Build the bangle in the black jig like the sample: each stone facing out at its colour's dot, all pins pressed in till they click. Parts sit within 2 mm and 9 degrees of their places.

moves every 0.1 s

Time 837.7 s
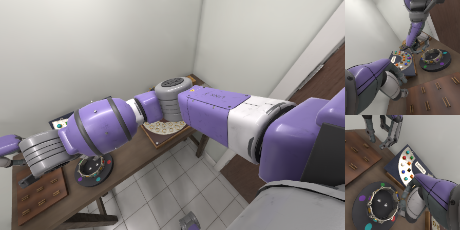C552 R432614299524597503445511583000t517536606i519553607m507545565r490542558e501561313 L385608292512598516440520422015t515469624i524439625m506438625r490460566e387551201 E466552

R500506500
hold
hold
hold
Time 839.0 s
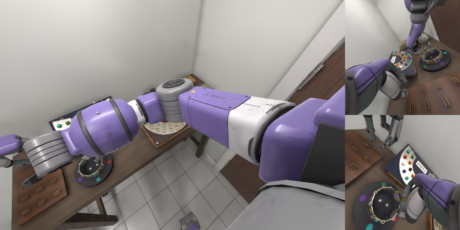C552 R432615299521598501445511582003t517533606i519557607m507545566r490542559e503563314 L385608292512598516440520422015t515469624i524439625m506438625r490460566e387551201 E466552

R501494500494501514500i499503500m499500506r500499505
R501495500495500513500m499500502r500499505e520502510
R500497500497500508500m500500502e513500506
Rm500500502
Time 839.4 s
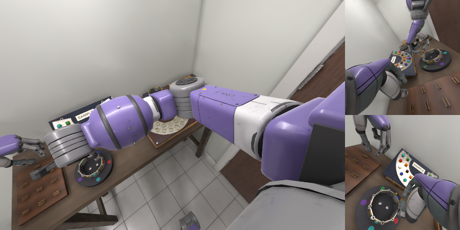C552 R431614299505600495443507582002t517535606i518560607m506544570r490540565e510564317 L385608292512598516440520422015t515469624i524439625m506438625r490460566e387551201 E466552

Rt500500501i500500501r500500501
Rm500500502r500500501
Rt500502500i500497500m500500502
Rt500504500i500495500
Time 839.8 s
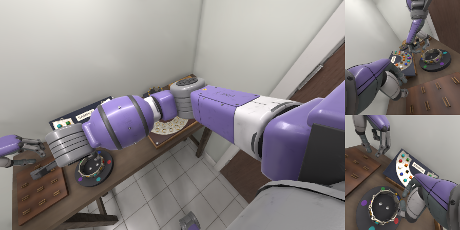C552 R431614299504600494444507582002t517535607i518560608m506544573r490540566e510564317 L385608292512598516440520422015t515469624i524439625m506438625r490460566e387551201 E466552

Ri500495500
Ri500495500
Ri501495499
Rt500501500
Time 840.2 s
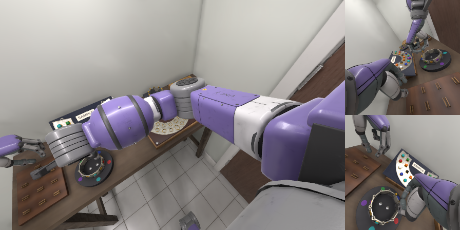C552 R431614299504600494444507582000t517539606i519554608m506544574r490540566e510564317 L385608292512598516440520422015t515469624i524439625m506438625r490460566e387551201 E466552

Rt500503500i500499500
R500502500t500504500
R500504500t500500499i500499500
R500507500t502509494i502489494m500500499r500500499
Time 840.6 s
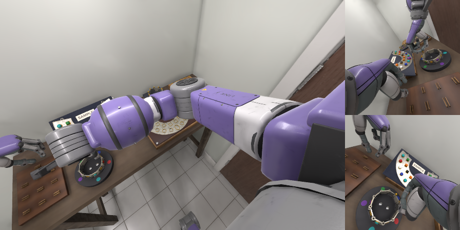C552 R431614299504600494444507582000t517540607i519553608m506544574r490540566e510564317 L385608292512598516440520422015t515469624i524439625m506438625r490460566e387551201 E466552

R500509500t503518487i504482487m500500497r500500497
R501510499t504523483i505479482
R501511499i504480484m500500497r500500497
Rt504522484m500500497r500500497
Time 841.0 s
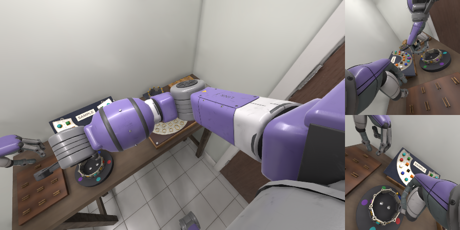C552 R431616299504600495444507582000t517541605i520550606m506544571r490540563e510566317 L385608292512598516440520422015t515469624i524439625m506438625r490460566e387552201 E466552

Rm500500497
Rm500500497r500500497
Rm500500497r500501497
Ri505480484m500500497
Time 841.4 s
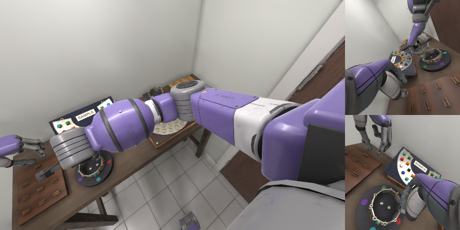C552 R431617299504600494444507582000t517541605i520551607m507544567r490541559e511566316 L385608292512598516440520422015t515469624i524439625m506438625r490460566e387552201 E466552

Rt504520486i504482486m500500497r500501497
Rt503516489i503485489
R501503500t503513491i503489492r500500499
R501502500t501503496i501499497m500499503r500499504
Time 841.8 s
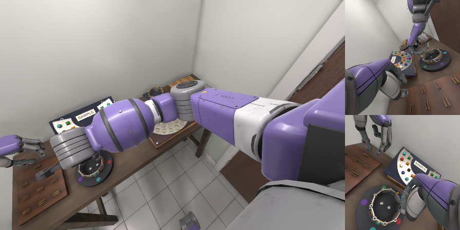C552 R431617299504600494444507582000t517541605i520551606m507544564r490542556e511566316 L385608292512598516440520422015t515469624i524439625m506438625r490460566e387552201 E466552

R500501500t500493501i499509501m500499508r500499505
R500500500t500489502i499513502m500500506r500499506
R500493501t500490502i499511503m500500506r500499506
R502483503i499505501m500501504r500500505
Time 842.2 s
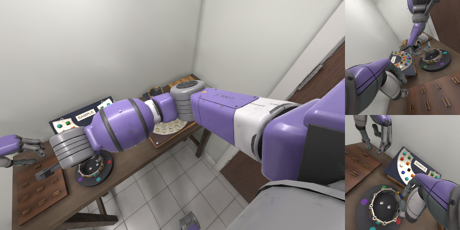C552 R431616299504600494444507582005t517532606i519562608m507543571r490540563e511566316 L385608292512598516440520422015t515469624i524439625m506438625r490460566e387551201 E466552

R509472512500499500500t500499500
R520465525t500501500i499499500e523479521
R531468540501497500500i500499500e539477526
R540478550501495499500e553479525
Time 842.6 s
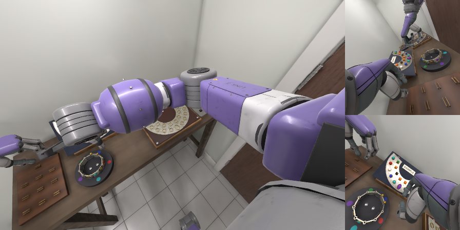C552 R438604308504600495442506581006t517532606i518562608m507544574r490540566e519558324 L385608292512598516440520422015t515469624i524439625m506438625r490460566e387551201 E466552

R545490555501493499500i500499500e562483520
R546496557502492499500t500501500e565483514
R545499557502491499500i500499500
R545500557503491499500
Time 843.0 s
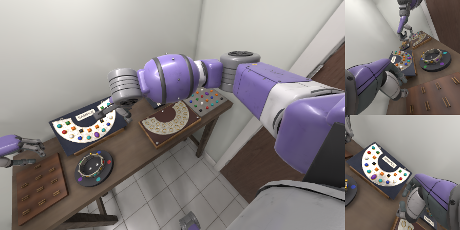C552 R457601331506600498433505574005t517532606i518562608m507544574r490540566e545552330 L385608292512598516440520422015t515469624i524439625m506438625r490460566e387551201 E466552

R544501554503490499500
R544501554503490499500
R545500556503489499500e543483493
R545500556503489499500e537483492
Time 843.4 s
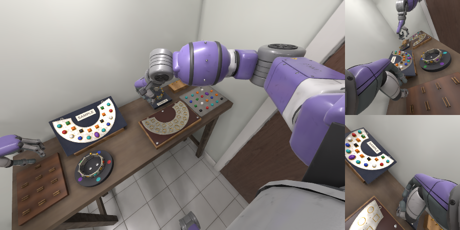C552 R475601354507600503423504564005t517533606i518561608m507544574r490540566e565546328 L385608292512598516440520422015t515469624i524439625m506438625r490460566e387551201 E466552

R544500555503490499500e529486492
R545500555503490499500
R545501556503490500500
R546501557503491500500
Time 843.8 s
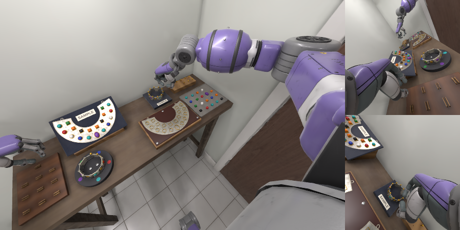C552 R493601377507599508415502553005t517533606i518561608m507544574r490540566e575542325 L385608292512598516440520422015t515469624i524439625m506438625r490460566e387551201 E466552

R545505556503492500500
R545510556503494500500
R538521547502495500500
R530531537
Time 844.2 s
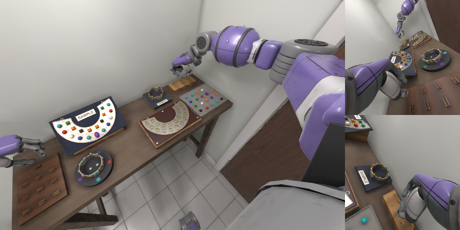C552 R510605399506599511411500545005t517533606i518561608m507544574r490540566e572544325 L385608292512598516440520422015t515469624i524439625m506438625r490460566e387551201 E466552

R519532523501498499500
R509525511
R502513503
hold
